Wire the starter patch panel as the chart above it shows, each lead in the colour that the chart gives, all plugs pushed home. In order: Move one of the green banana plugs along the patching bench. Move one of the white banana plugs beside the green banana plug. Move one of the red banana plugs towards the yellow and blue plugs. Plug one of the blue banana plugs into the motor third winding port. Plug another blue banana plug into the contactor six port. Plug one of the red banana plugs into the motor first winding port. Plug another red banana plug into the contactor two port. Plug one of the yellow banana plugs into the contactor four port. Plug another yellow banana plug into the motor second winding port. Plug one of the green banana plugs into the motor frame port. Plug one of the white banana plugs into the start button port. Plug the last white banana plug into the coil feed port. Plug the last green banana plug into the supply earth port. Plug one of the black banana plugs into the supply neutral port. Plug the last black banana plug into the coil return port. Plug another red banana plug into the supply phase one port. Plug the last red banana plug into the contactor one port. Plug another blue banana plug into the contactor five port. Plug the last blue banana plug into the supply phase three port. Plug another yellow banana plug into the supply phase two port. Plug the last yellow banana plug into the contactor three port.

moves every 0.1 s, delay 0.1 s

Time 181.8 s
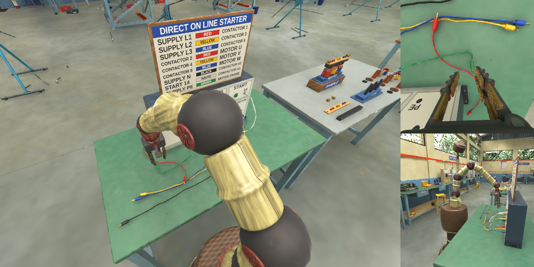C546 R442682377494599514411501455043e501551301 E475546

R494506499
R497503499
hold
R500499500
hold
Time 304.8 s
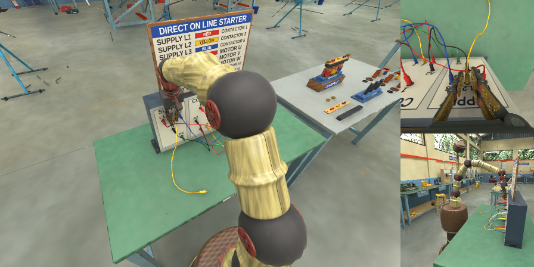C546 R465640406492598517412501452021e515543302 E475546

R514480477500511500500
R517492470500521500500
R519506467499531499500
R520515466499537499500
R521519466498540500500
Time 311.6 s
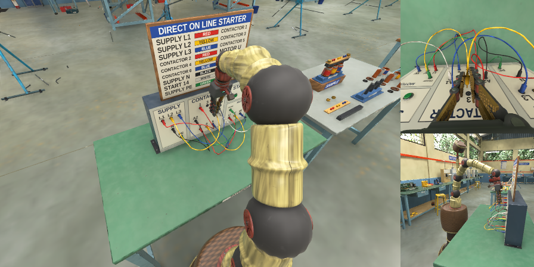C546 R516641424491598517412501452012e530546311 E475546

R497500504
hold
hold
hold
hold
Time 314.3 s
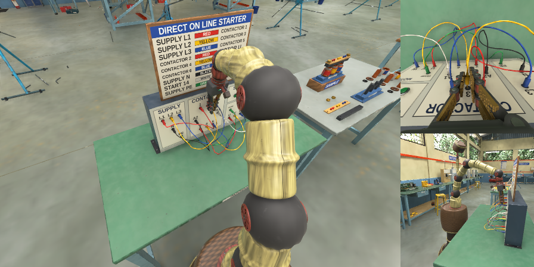C546 R513641429491598517412501452012e529548315 E475546

R496497505
R497498505
R497497505
R497497505
R496496506
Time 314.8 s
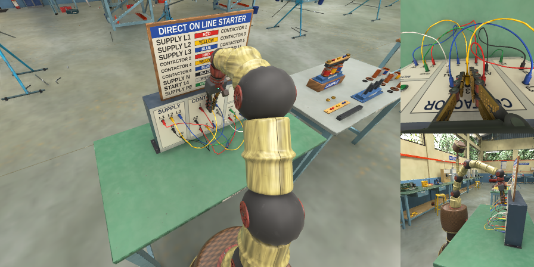C546 R512641432491598517412500452012e528549318 E475546

R496496507
R495496508
R495497508
R500498499501500500500
hold
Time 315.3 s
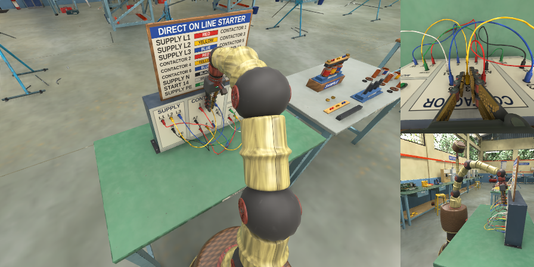C546 R510641434492598516412501452012e527551321 E475546

hold
hold
hold
hold
R500497498501500501515
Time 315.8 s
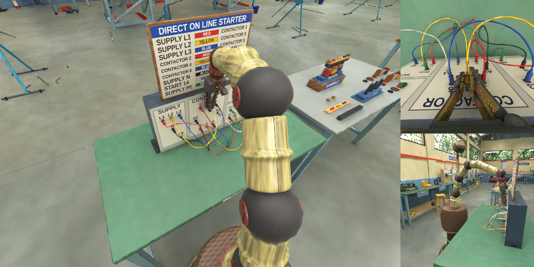C546 R511641433492598517412501452012e528550318 E475546

R500496498501500501509
hold
hold
hold
hold
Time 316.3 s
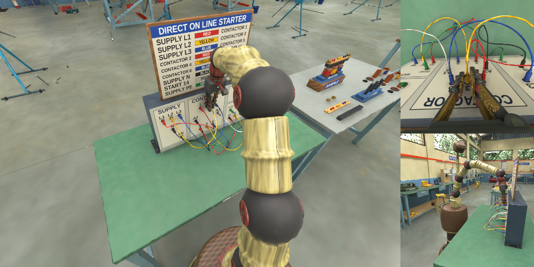C546 R511640433491598517412500452021e528549318 E475546

R500499499
hold
hold
hold
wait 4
R503490493
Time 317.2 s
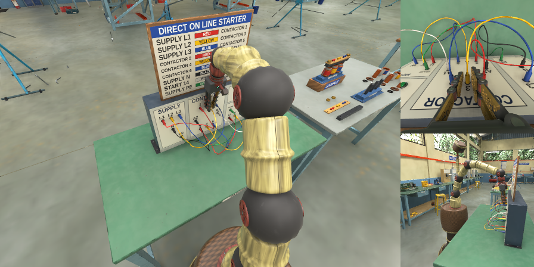C546 R511641433491598517412500452021e528549318 E475546

R508481487
R518476481
R528480478499500499500
R541489477
R551497477498500499500
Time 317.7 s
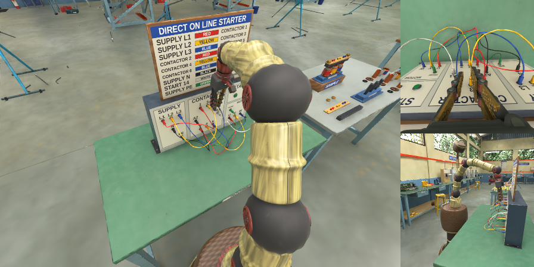C546 R522632425492598517412501452021e532544309 E475546

R558501476497500499500
R560501475
R560502475497500498500
R560501474
R559501475497500498500
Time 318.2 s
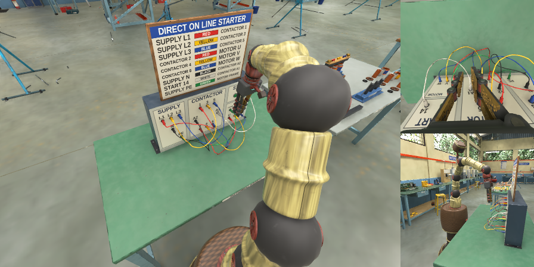C546 R552634413493599513412500452021e540541302 E475546

R559501474
R557502475498500498500
R553501477498500498500
R542500482498500498500
R532500486498500498500
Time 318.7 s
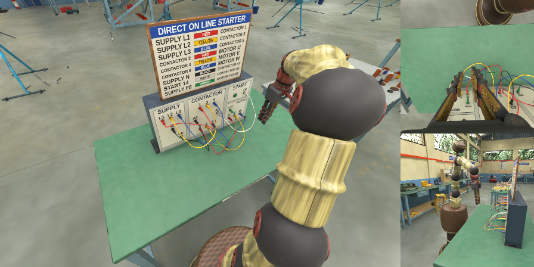C546 R579635401494599510412500452021e547541298 E475546

R521499490
R513499493
R508498495
R505499497
hold
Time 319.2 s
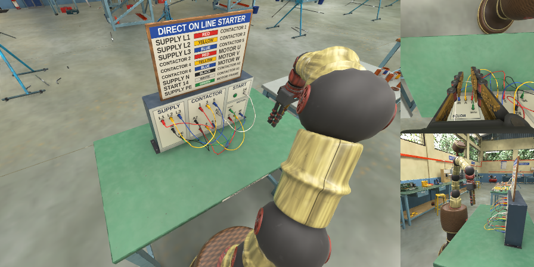C546 R586636398495599509412500452021e549541298 E475546

hold
R500498498
hold
hold
hold
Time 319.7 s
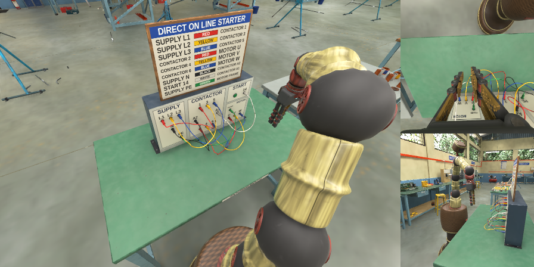C546 R586636398495599509412500452021e549541298 E475546

R499498499
hold
hold
hold
hold
hold
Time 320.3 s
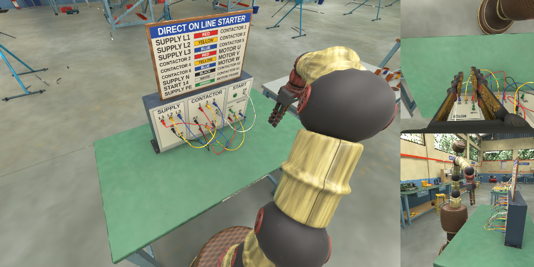C546 R586636398495599509412500452021e549541298 E475546

hold
hold
hold
hold
hold
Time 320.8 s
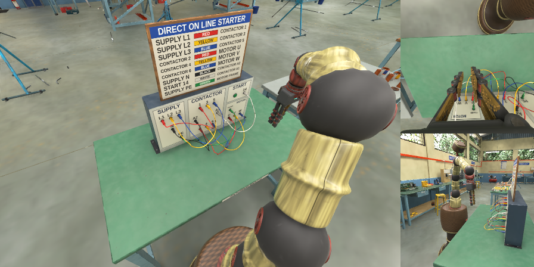C546 R586636398495599509412500452021e549541298 E475546

done
